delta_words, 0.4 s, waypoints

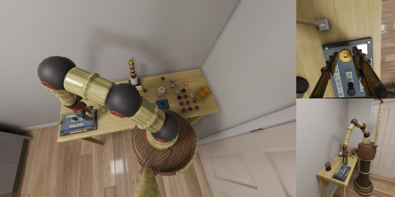R -467 982 314, 1 100 -1, 9 -1 -100, 40. Camera 1070, 1 90 43, 100 -1 0

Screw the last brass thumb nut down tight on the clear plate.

R away 1 cw 17 close 11
